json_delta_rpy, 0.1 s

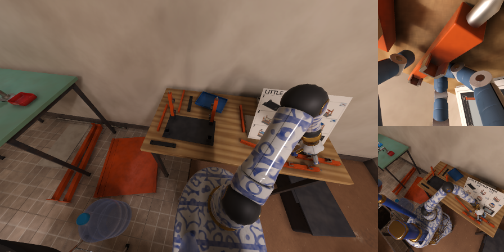R 338 -510 782, -10 -61 -79, 99 -14 -1, 25, tips 0 -45 147, 7 4 147, -7 4 147. Base. Camera 13 155 1445, 58 4 -81, 7 -100 0

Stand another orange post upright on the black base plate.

{"arm": {"position": {"x": -1.4, "y": -0.3, "z": -1.0}, "grip": 0.17}}
